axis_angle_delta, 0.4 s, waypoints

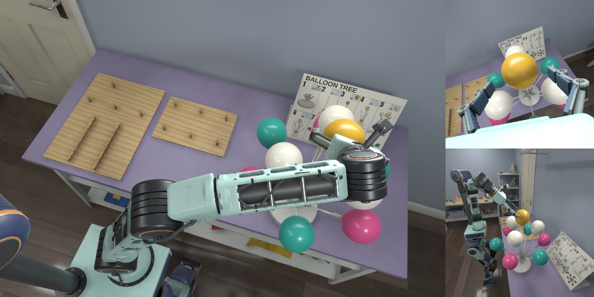R 397 -481 574, 69 -10 -71, -13 -99 1, 129. Base. Camera -68 -274 1225, 48 10 -87, 28 -96 5

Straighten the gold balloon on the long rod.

position: -7.4 0.4 2.6; rotation: 0.97 0.11 -0.23 0.3; gripper: 13.8
base: 0.0 0.0 0.0
